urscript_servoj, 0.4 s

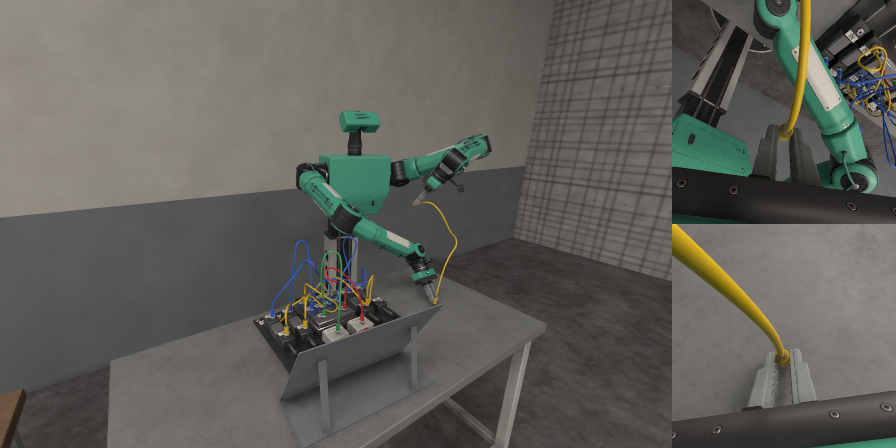R joints 75 -6 -119 81 -146 63 -89, 577 168 33, 61 15 -78, 37 -92 12, 13. L joints 120 40 -112 102 148 -78 95, 485 110 435, -42 -40 -81, 69 -72 0, 12. Torso joints 788. Base. Camera 1556 -603 706, -91 31 -29, 32 95 1
servoj([1.3126, -0.1122, -2.0750, 1.4126, -2.5566, 1.0919, -1.5466]) # right
rq_move(226) # right
servoj([2.0956, 0.6914, -1.9586, 1.7868, 2.5745, -1.3696, 1.6584]) # left
rq_move(226) # left
set_torso([0.788])
set_base([0.000, 0.000, 0.0000])

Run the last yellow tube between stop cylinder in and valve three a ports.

servoj([1.3832, -0.0675, -2.0540, 1.5330, -2.4974, 1.1769, -1.5469]) # right
rq_move(255) # right
servoj([2.0952, 0.6810, -1.9397, 1.8011, 2.5055, -1.3325, 1.6026]) # left
rq_move(255) # left
